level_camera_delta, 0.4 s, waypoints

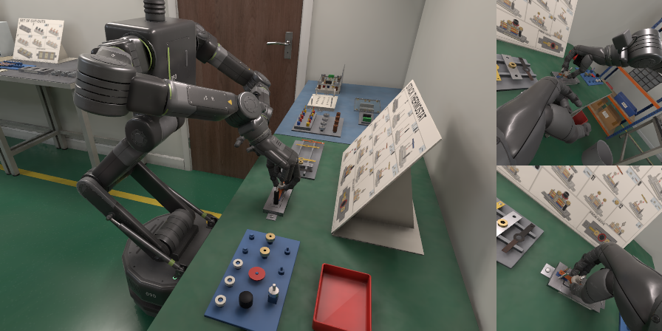R 93 451 696, 1 100 0, 95 -1 -32, 11, tips 15 33 125, 24 58 126, 6 61 125, -10 41 60, -21 41 54. L -7 422 850, -67 21 -72, -73 0 68, 19, tips 15 -23 125, 15 -71 125, 6 -44 74, -10 -40 66, -21 -39 60. Base. Camera 491, 1 50 87, 100 -1 0

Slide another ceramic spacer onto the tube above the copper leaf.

R500506500500500500501t500499500i500501500m500501500r500500500l500500500 L500500500500500500501t500500500i499500500m500500501r500499500l500500500 B500500500
